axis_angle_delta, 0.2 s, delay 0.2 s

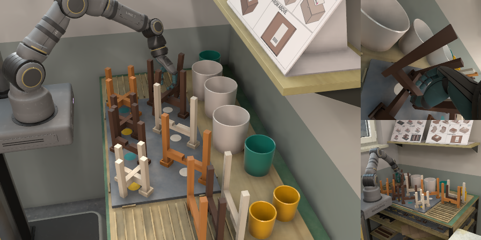R 525 121 132, -25 1 -97, 67 -72 -18, 24, tips 12 21 104, 20 57 105, 5 58 105. Base. Camera 326 -1174 929, 16 79 -59, 98 -20 -1

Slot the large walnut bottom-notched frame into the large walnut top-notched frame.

position: -0.7 0.3 -0.1; rotation: 0.99 -0.05 -0.12 11.2; gripper: 2.4; thumb: 0.0 0.0 0.0; index: 0.0 0.0 0.0; middle: 0.0 -0.1 0.0
base: 0.0 0.0 0.0
